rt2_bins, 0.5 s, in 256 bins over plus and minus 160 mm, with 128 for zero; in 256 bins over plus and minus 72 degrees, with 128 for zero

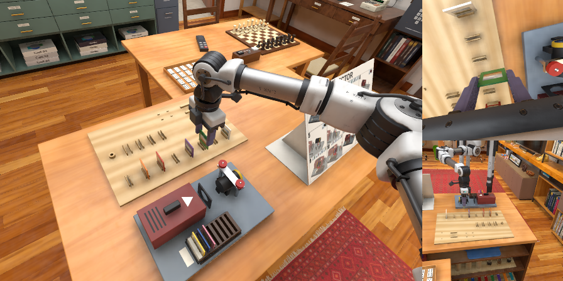R 821 71 106, 1 0 -100, -94 -35 -1, 49. Base. Camera 402 205 578, 62 -24 -75, -26 -96 9

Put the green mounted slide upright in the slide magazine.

0 38 143 151 128 128 128 152 128 128 128
